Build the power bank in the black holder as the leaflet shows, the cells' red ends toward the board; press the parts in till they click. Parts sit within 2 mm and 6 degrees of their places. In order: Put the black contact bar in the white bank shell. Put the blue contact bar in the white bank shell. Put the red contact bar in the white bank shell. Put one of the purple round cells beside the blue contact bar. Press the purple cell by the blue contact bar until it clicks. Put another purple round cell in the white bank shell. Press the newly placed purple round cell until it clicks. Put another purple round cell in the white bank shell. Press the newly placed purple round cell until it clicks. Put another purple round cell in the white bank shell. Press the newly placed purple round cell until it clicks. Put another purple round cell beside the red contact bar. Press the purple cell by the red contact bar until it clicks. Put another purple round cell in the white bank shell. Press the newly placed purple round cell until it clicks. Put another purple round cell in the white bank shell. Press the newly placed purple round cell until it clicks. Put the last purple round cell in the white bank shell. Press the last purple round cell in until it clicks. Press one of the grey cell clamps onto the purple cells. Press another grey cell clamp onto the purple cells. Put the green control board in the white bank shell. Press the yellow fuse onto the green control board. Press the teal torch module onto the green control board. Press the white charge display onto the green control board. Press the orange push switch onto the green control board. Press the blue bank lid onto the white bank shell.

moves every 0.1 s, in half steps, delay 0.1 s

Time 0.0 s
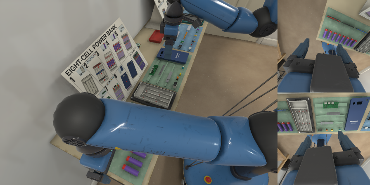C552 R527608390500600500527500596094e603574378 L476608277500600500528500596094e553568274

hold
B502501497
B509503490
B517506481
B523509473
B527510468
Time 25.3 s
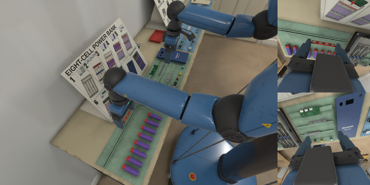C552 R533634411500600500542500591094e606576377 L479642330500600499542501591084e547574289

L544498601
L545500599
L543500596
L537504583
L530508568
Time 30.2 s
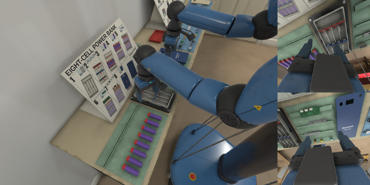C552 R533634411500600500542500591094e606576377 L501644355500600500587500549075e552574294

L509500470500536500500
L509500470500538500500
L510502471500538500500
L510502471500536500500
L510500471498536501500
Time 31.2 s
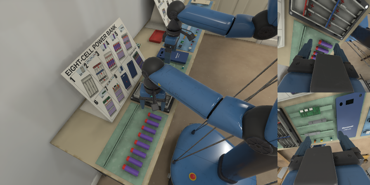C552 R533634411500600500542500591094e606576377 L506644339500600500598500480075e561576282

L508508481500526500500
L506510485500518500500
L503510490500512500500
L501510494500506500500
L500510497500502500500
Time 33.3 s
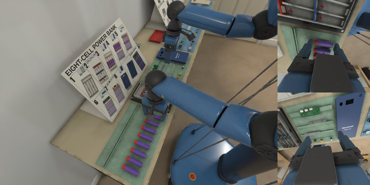C552 R533634411500600500542500591094e606576377 L508653334500600500591500458067e564576279

L500498500500500500490
L501498502500500500490
L501500502500500500490
L500500500
hold
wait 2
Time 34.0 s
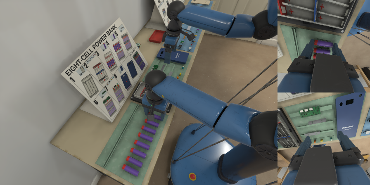C552 R533634411500600500542500591094e606576377 L508653334500600500591500458064e564576279

hold
L500484500
L501468502
L508464514499500498500
L516468530498500497500
L523468548498500494500
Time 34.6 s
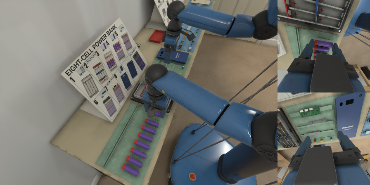C552 R533634411500600500542500591094e606576377 L509647336501600499591499458064e564576279

L528468562498500494500
R498500501 L536480578497500492500
L542492589497500490500
L539500581497500490500
L531506565497500492500
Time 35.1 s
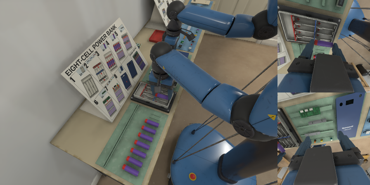C552 R533634411500600500542500591094e606576377 L519641356507600496590492458064e558575289

L523506548499500496500
L516504533500500497500
L510506515500500497500
L504506505
L500504500
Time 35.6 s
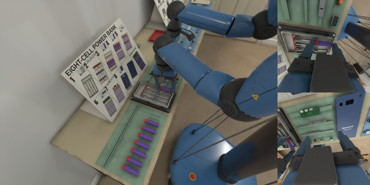C552 R533634411500600500542500591094e606576377 L524643366511599495590488458064e554573299

hold
hold
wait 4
L500502500
L500506500
L500508503500502500500
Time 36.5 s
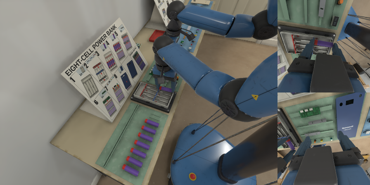C552 R533634411500600500542500591094e606576377 L524644366511599495590488458064e554573299

L497508502
L497504502
L497504502501500502500
L498508501502500503500
L502510499503500508500
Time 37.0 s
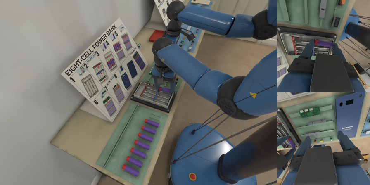C552 R533634411500600500542500591094e606576377 L523646366511599495590488458064e553573300

L503510498506500511500
L503508498506500513500
L502508499504500512500
L500506500503500508500
L500502500
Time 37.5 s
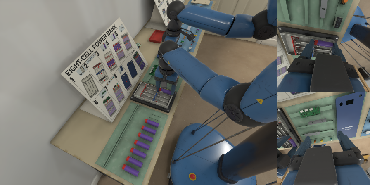C552 R533634411500600500542500591094e606576377 L523649366501600499590499457064e556574296

hold
hold
L500500500500500500514
L502500499500500500505
hold
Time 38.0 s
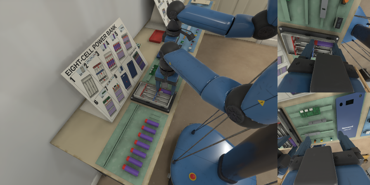C552 R533634411500600500542500591094e606576377 L523649366500600500590500457064e557574295

L500498500
hold
L500496500
L498494501
L491494505
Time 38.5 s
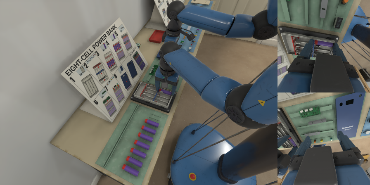C552 R533634411500600500542500591094e606576377 L523649366500600500590500457069e557574295

L481498508
L485504507
L495508504
L500508500
L500504500
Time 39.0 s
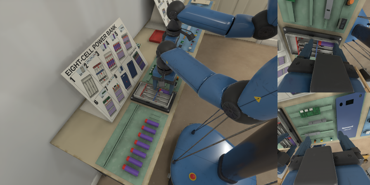C552 R533634411500600500542500591094e606576377 L520649367500600500590500457069e555573297

hold
hold
hold
L500496500
L499486496
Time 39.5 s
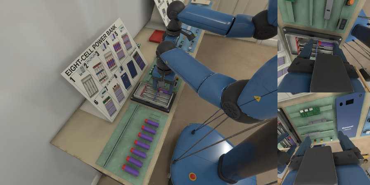C552 R533634411500600500542500591094e606576377 L520649367501600500590499457069e555573298

L493480485
L489482470
L483482452
L477484439500500500506
L472492423
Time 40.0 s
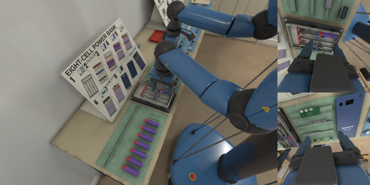C552 R533634411500600500542500591094e606576378 L517644359500600500590500457069e557575292

L468500411
L465504408
L467506409
L471510421
L475512436
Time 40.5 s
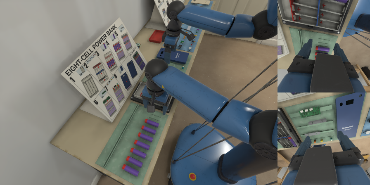C552 R533634411500600500542500591094e606576377 L508645335501600501590500457075e563576280

L481512454498498501500
L488512466
L494510482
L496510495
hold
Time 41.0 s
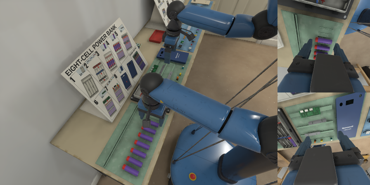C552 R533634411500600500542500591094e606576377 L504648326500600500591500458075e566576277

hold
hold
L500512497
L500522497500498500500
L500520497
L499514498
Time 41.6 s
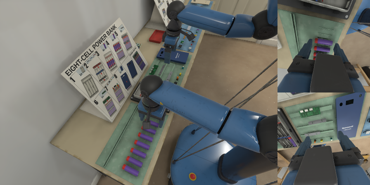C552 R533634411500600500542500591094e606576377 L504651326500600500591500459075e566576277

hold
hold
L500500500500500500460
L500500500500500500460
L500500500500500500460
hold
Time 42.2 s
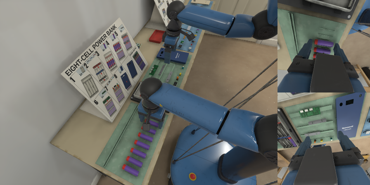C552 R533634411500600500542500591094e606576377 L504653325500600500591500459075e565576277

hold
L500500500500500500460
L500500500500500500490
L500500500500500500490
L500500500500500500490
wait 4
L500484500
L502468503
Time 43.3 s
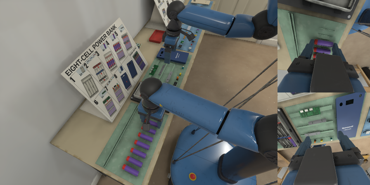C552 R533634411500600500542500591094e606576377 L504653325500600500591500459064e565576277

L507464512
L513468526499500498500
L518468539499502496500
L524468550498502494500
L530480563497500492500
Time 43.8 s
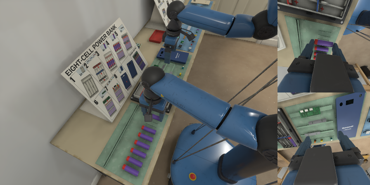C552 R533634411500600500542500591094e606576377 L507644331501600499591499458064e565576278

L534492575497500492500
L536498578498502491500
L537500576498502491500
L532502566498500494500
L527504553499500496500
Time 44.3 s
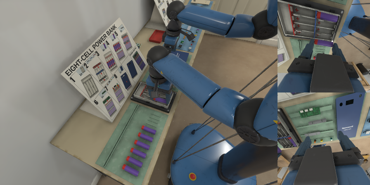C552 R533634411500600500542500591094e606576377 L516642350508600496590491458064e558575288

L518506539499500496500
L512506529
L507506515
L504506505
hold
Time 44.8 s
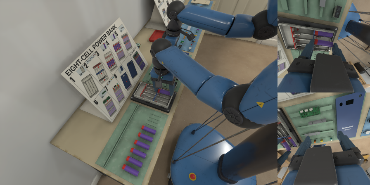C552 R533634411500600500542500591094e606576377 L521643360511599495590488458064e555574295

hold
hold
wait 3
L499502498
L499506498
L498510501
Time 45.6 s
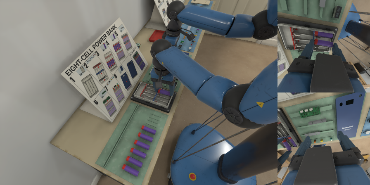C552 R533634411500600500542500591094e606576377 L521644360511599495590488458064e555574295

L497508502
L496504501
L497504500501500502500
L500508500502500503500
L502510499502500506500
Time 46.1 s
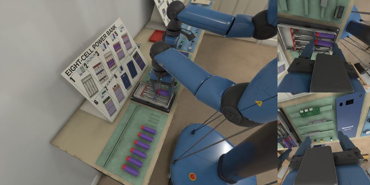C552 R533634411500600500542500591094e606576377 L520646360510599495590489458064e554574296

L502508499505500509500
L502508499507500512500
L503508500507500512500
L503506500503500508500
hold
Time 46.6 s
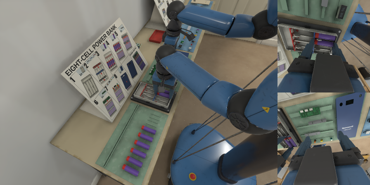C552 R533634411500600500542500591094e606576377 L521649360502600500590498457064e557575292

hold
L500500500500500500514
L500500500500500500505
hold
hold
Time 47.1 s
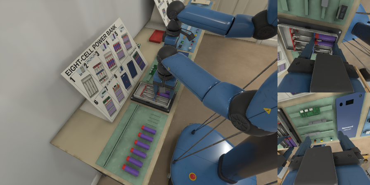C552 R533634411500600500542500591094e606576377 L521649360500600500591500458072e558575291

hold
hold
hold
L500496500
L500492500
L491494502
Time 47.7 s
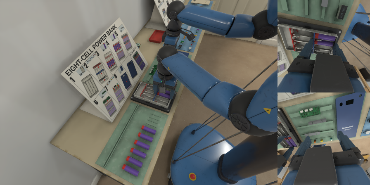C552 R533634411500600500542500591094e606576377 L521649360501600500591500458069e558575291

L481498508
L483504508
L492508503
L500508500
L500504500
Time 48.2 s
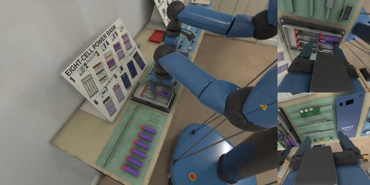C552 R533634411500600500542500591094e606576377 L518649362501600500591499458069e556574293

hold
hold
hold
L500496500
L499486498
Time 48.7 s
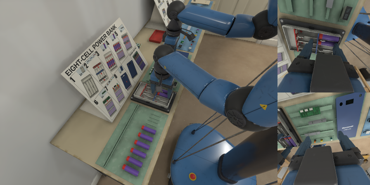C552 R533634411500600500542500591094e606576377 L518649362501600500591499458069e556574294

L495480484
L488482466
L482482451
L476484437501500502506
L470492420
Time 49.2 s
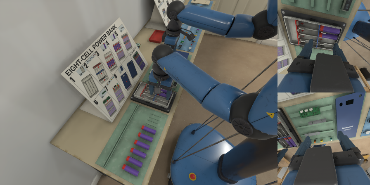C552 R533634411500600500542500591094e606576378 L515645355501600500590500457069e558575289

L464500406
L462504403
L463506402
L469508415
L475512433
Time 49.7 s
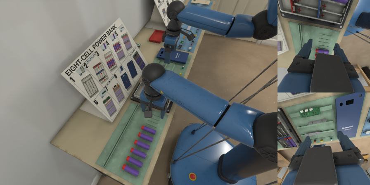C552 R533634411500600500542500591094e606576377 L505644330500600501591500457075e565576277

L479512451
L484512464
L492512481
L498510494
hold
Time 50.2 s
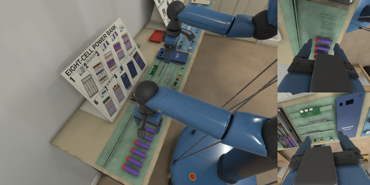C552 R533634411500600500542500591094e606576377 L501648318500600501590500457075e568576276

hold
hold
L502512499
L500522497500498500500
L500520497
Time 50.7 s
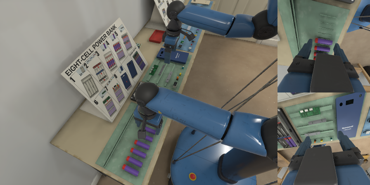C552 R533634411500600500542500591094e606576377 L501650318500600500591500458075e568576276

L502514499
L500508500
hold
hold
L502500499500500500460
L502500499500500500460
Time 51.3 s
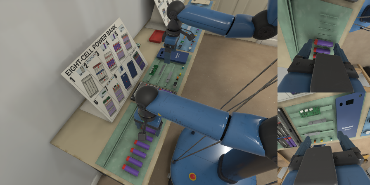C552 R533634411500600500542500591094e606576377 L501653317500600501591500458075e567576276

L500500500500500500460
hold
hold
L500498500500500500460
L500498500500500500490
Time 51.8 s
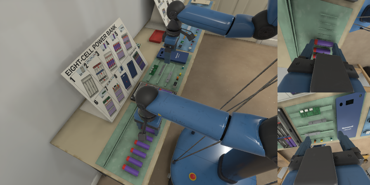C552 R533634411500600500542500591094e606576377 L501653317500600500591500458064e567576276

L500500500500500500490
L500500500500500500490
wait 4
L502484499
L502468503
L508466514499500498500
L514468527
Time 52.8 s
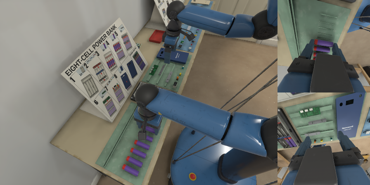C552 R533634411500600500542500591094e606576377 L501649318500600501591500458064e568576276

L518468542498500497500
L523468555498500494500
L532480569497502492500
L538494580497502492500
L540498586498500491500
